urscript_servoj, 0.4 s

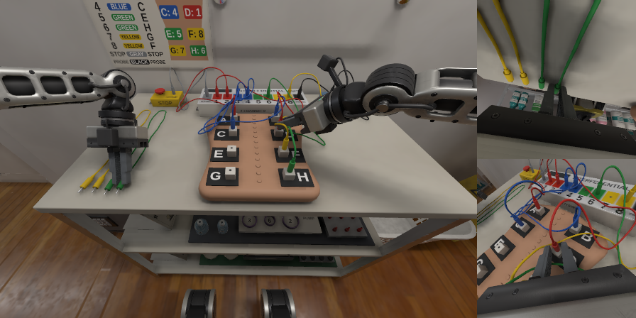R joints 105 58 -109 117 -100 33 20, 501 -121 88, 53 55 -65, 72 -70 -1, 20. L joints 103 44 -119 84 -56 105 35, 372 274 20, -64 1 -76, -1 -100 0, 10. Torso joints 231. Base. Head 0 46. Camera 121 0 345, 70 0 -72, 0 -100 0
servoj([1.8374, 1.0120, -1.8976, 2.0364, -1.7484, 0.5743, 0.3561]) # right
rq_move(209) # right
servoj([1.7962, 0.7725, -2.0685, 1.4724, -0.9744, 1.8377, 0.6028]) # left
rq_move(231) # left
set_torso([0.231])
set_base([0.000, 0.000, 0.0000])
set_head([-0.0014, 0.8011])

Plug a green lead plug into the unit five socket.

servoj([2.0181, 1.0998, -1.8750, 2.0717, -1.5610, 0.7726, 0.3110]) # right
servoj([1.9493, 0.7695, -1.9891, 1.5206, -0.9512, 1.8894, 0.6794]) # left
rq_move(255) # left
set_torso([0.230])
set_base([0.000, 0.000, -0.0001])
